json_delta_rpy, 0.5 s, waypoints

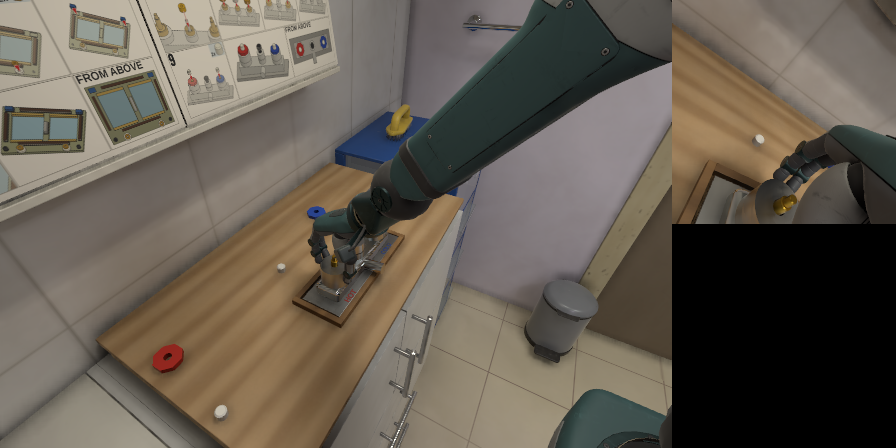R 507 -140 129, 2 -1 -100, 94 -33 2, 53, tips 15 12 125, 24 80 126, 6 81 126. Base. Camera 268 228 553, 43 -67 -61, -85 -52 -2

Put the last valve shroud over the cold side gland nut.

{"arm": {"position": {"x": 4.7, "y": -8.3, "z": 33.9}, "rotation": {"roll": 0.0, "pitch": 0.1, "yaw": -0.5}, "grip": 0.67, "thumb": {"thumb_x": 0.0, "thumb_y": -5.5, "thumb_z": 0.0}, "index": {"index_x": 0.0, "index_y": 6.1, "index_z": 0.0}, "middle": {"middle_x": 0.0, "middle_y": 6.1, "middle_z": 0.0}}, "base": {"forward": -0.1, "left": 0.0, "turn_left": 0.0}}
